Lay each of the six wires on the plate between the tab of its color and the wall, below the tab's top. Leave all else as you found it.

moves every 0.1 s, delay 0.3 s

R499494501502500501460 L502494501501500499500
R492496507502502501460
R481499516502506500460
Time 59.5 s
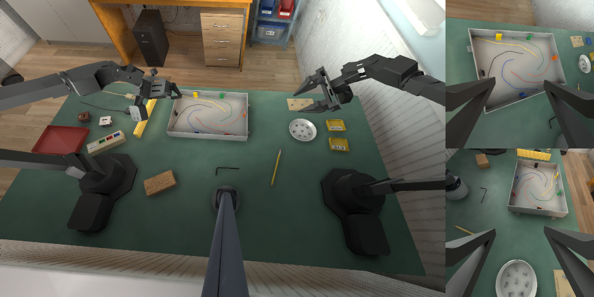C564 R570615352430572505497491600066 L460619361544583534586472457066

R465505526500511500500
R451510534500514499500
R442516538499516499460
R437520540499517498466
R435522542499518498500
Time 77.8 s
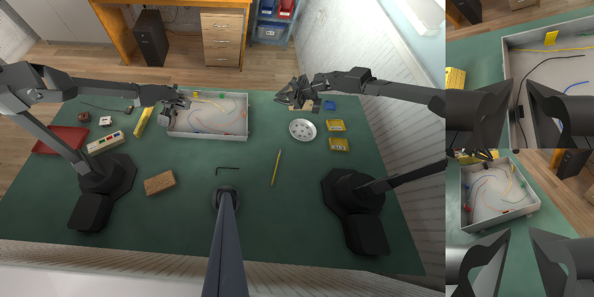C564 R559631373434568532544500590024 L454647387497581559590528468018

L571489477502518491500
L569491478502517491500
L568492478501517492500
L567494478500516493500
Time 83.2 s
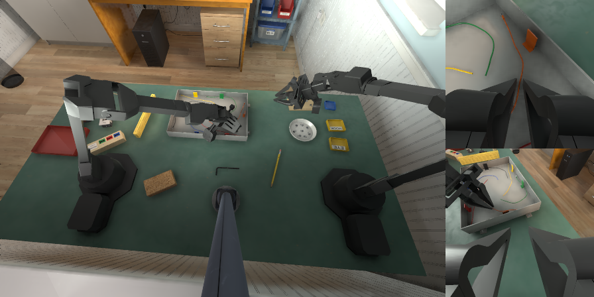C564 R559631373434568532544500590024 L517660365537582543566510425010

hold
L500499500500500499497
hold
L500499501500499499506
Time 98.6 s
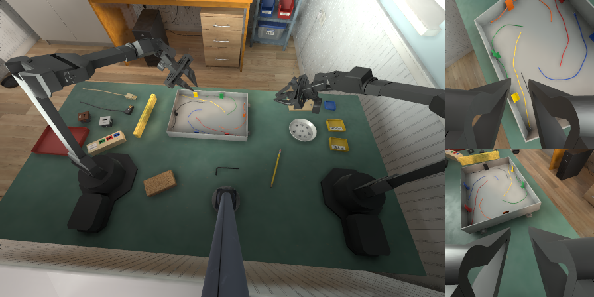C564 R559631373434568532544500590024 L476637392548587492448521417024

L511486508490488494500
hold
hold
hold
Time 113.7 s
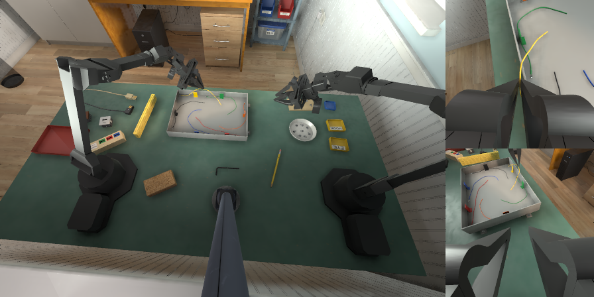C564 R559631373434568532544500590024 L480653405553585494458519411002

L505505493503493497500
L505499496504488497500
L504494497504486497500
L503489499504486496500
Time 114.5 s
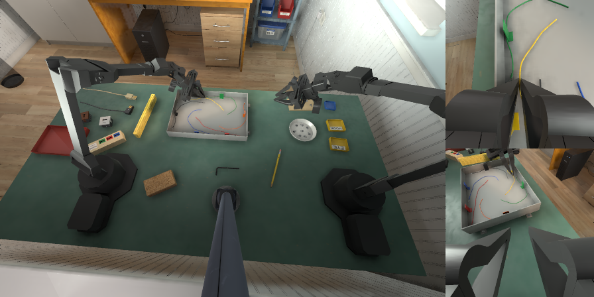C564 R559631373434568532544500590024 L482660398554584503472521406002

L502484503503499498512
hold
hold
hold
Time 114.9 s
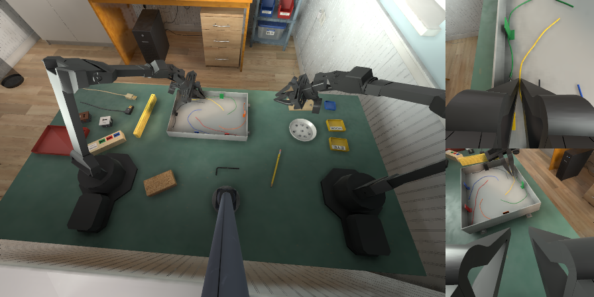C564 R559631373434568532544500590024 L482660398554584505474523406002

L503483502
L505472507
L508458512502501498500
L510441515503503498500
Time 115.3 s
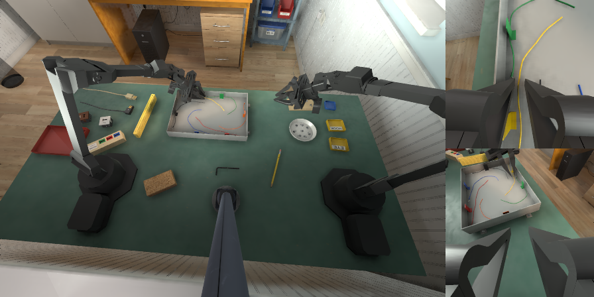C564 R559631373434568532544500590024 L482660398555584506475523406014

L509432513503506497500
L501442496500510497500
L491458477497515497500
L484472462495518497500
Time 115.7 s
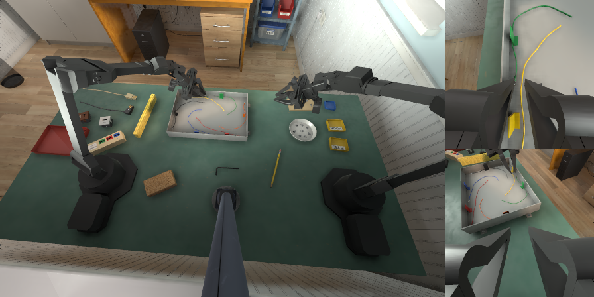C564 R559631373434568532544500590024 L483654399554584503474520406014

L481480454494519497500
L481485450493520498500
L481487449493520499500
L482490448494520501500
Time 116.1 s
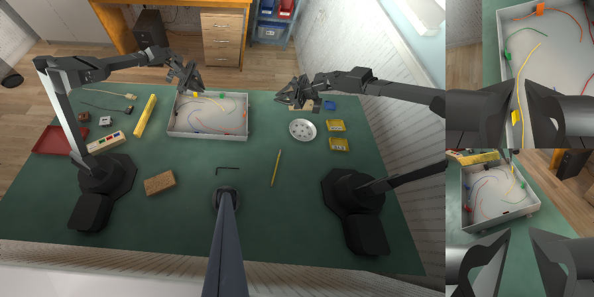C564 R559631373434568532544500590024 L481646392554583489458515411014

L482492449496520503500
L485495452499520505500
L487496456501519507500
L490496465502516506500
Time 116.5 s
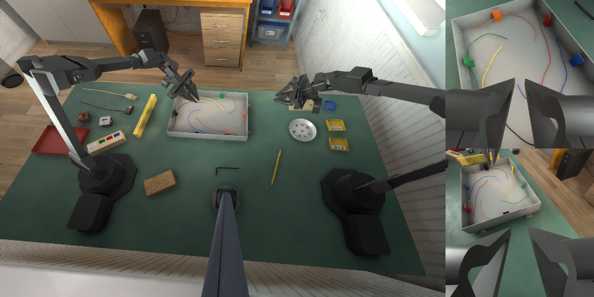C564 R559631373434568532544500590024 L474646375548582469439506421014

L492496474502512505500
L495498486502507503500
L498501494
L500499499
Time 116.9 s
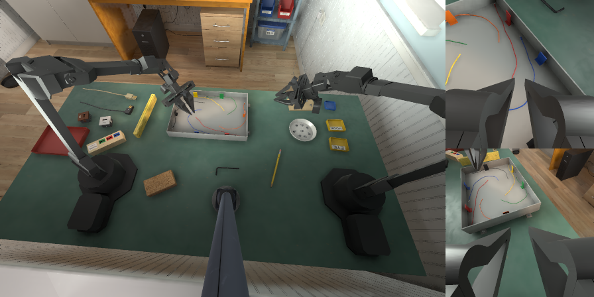C564 R559631373434568532544500590024 L470648362534585459424499434014

hold
L501496500501500499500
L501496500
L501497500501500499503
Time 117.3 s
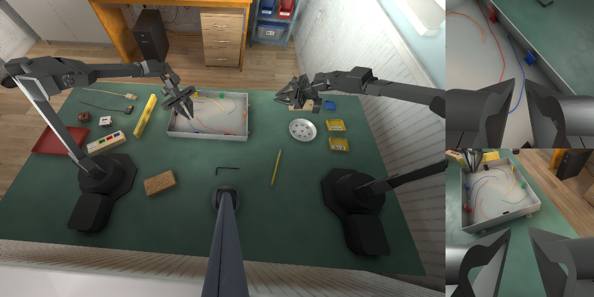C564 R559631373434568532544500590024 L468650359530586458422497437014

L498504500500500499500
L496512501500500498500
L493520501
L493524502500499497500
L495523501
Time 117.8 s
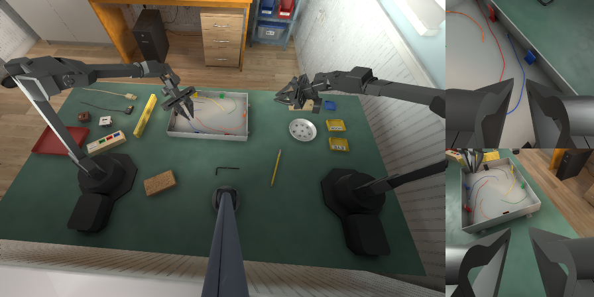C564 R559631373434568532544500590024 L468651359530586458421498438017

L498519500
L500512500
hold
hold
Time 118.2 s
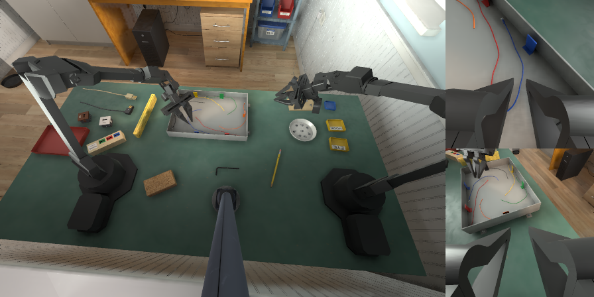C564 R559631373434568532544500590024 L466659360532585458422499438017

L501502500501499500500
hold
hold
L501502500501499500489
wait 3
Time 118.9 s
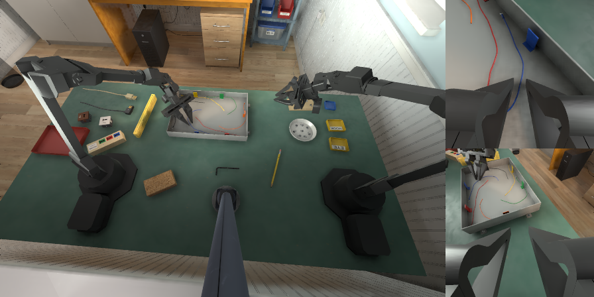C564 R559631373434568532544500590024 L466660359533585458422499438016

hold
L501498501501501500500
L501492502
L503482503502501499500
L504473504
L506472506
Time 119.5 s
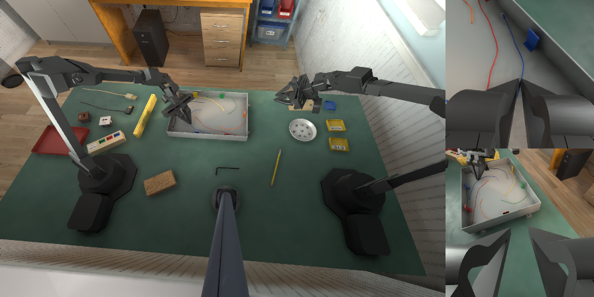C564 R559631373434568532544500590024 L466660359533585458422500437002

L506475507504501497500
hold
L505485505
L505484504504499497500
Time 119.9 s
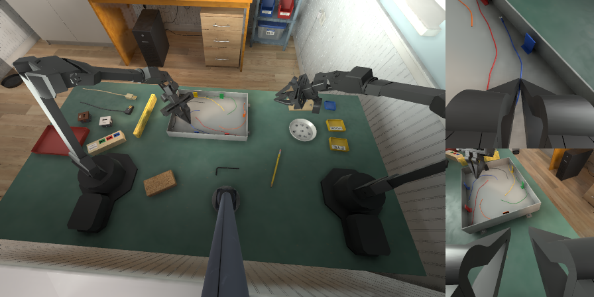C564 R559631373434568532544500590024 L466657359532585457422498438002

L506477498503496498500
L507468490503491498500
L507461479502486498500
L507459471503483497500
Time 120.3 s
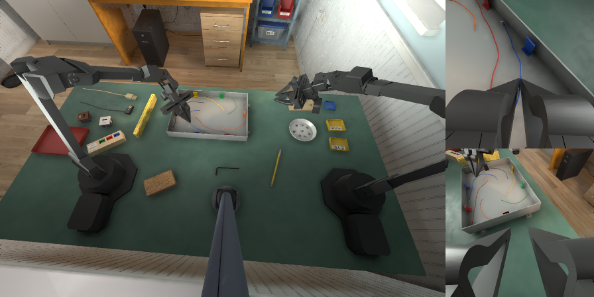C564 R559631373434568532544500590024 L466656360532585458422498438002

L505465465504485496500
L502475462504489496500
L499490465
L495502472
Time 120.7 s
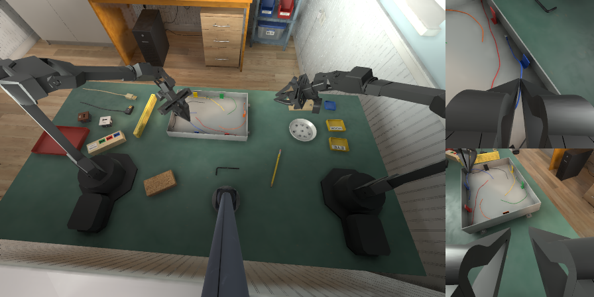C564 R559631373434568532544500590024 L467647353538585464433498426002

L492514485501499499500
L490520495500499499500
L492515501
L495510503
